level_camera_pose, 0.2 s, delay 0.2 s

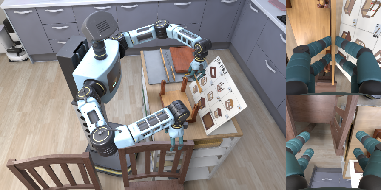R 139 855 472, 0 100 0, -16 0 99, 79, tips 19 -48 131, 19 47 131, -19 48 131, -19 -48 132. L 311 838 878, 2 100 1, 99 -2 16, 0, tips 19 8 130, 19 -8 130, -19 -8 130, -19 8 130. Base. Camera 1076, 0 75 66, 100 0 0
R535714368500600500484500599079t500500500i500500500m500500500r500500500 L578709469502600501599498516000t500500500i500500500m500500500r500500500 B500500500

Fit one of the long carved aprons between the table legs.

R535714368500600500484500599080 L573717459500600500599500516000t500481490i500529481m500529481r500472482
